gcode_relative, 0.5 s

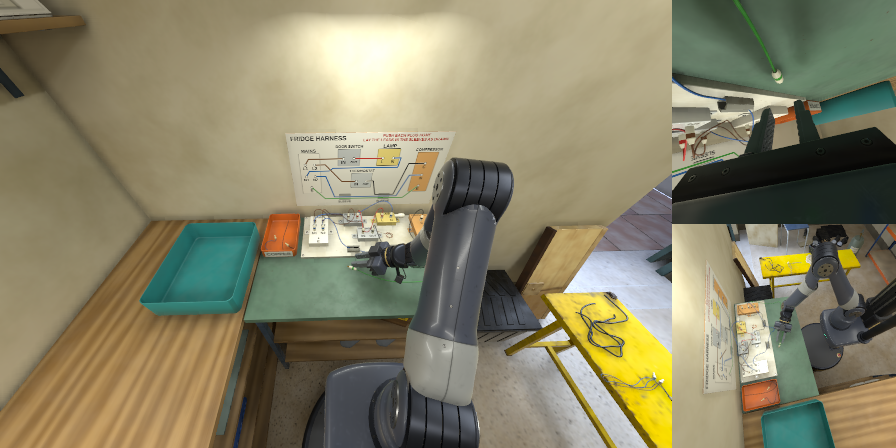R 502 77 62, 33 74 -59, -91 41 0, 28. Base. Head 0 45. Camera 22 153 728, 71 0 -71, 0 -100 0

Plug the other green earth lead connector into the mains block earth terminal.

G91 G1 X-0.5 Y2.3 Z-10.2 A0.6 B0.1 C-0.9 S28.1
